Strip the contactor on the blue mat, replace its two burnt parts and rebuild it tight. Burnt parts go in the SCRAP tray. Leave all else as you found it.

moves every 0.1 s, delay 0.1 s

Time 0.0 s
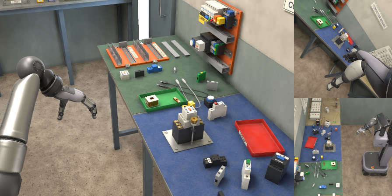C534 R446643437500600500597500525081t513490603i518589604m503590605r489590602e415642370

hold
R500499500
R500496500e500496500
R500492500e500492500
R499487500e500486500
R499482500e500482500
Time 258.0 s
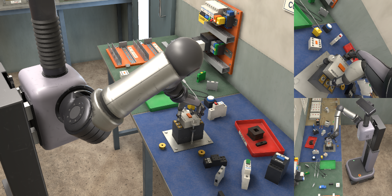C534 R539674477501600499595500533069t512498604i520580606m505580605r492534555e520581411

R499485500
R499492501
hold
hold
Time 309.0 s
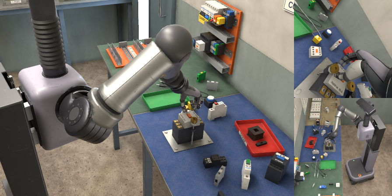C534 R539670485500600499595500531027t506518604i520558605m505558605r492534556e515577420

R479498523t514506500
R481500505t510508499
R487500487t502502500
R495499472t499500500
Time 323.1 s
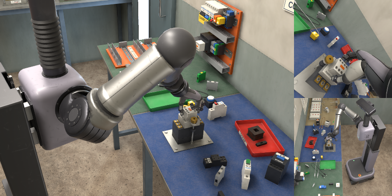C534 R539668476501600501595499532049t512508605i520570606m505570605r492534555e516576410

R489453497
R479450493m500503500
R465454489
R454461485e481486471
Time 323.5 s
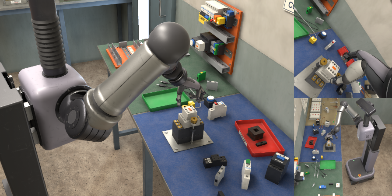C534 R536654475501600501595499532062t512502605i519577606m505577605r492534555e510569403

R452469485e491496472
R459476487e500504476
R475485492e503505485
R488493497
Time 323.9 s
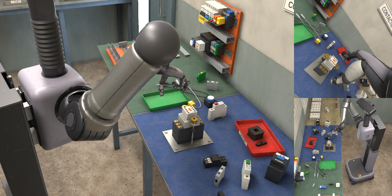C534 R520642470501600501595498532063t512502605i519577606m505577605r492534555e506566393

hold
R499500501
hold
hold
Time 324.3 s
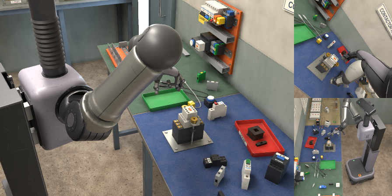C534 R517640469501600501595499532063t512502605i519577606m505577605r492534555e506567392

hold
hold
hold
hold
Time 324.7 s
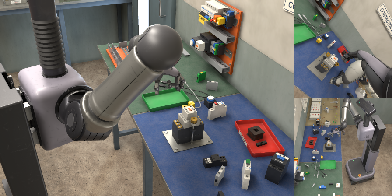C534 R517640469501600501595499532063t512502605i519577606m505577605r492534555e506567392

hold
hold
hold
hold
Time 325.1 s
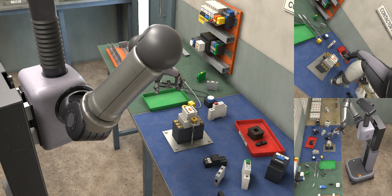C534 R517640469501600501595499532063t512502605i519577606m505577605r492534555e506567392

done
